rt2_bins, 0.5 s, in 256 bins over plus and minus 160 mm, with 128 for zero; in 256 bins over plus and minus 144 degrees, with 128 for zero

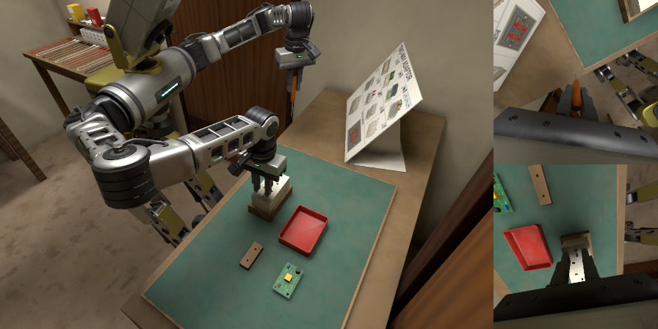R 427 -97 115, 1 0 -100, -99 14 -1, 23. L 399 240 236, 0 1 -100, -79 -62 -1, 15. Base. Camera 618 -555 668, -33 65 -68, 91 41 -5

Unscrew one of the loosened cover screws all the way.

0 128 127 116 128 128 128 218 128 128 128 128 128 128 255 128 128 128
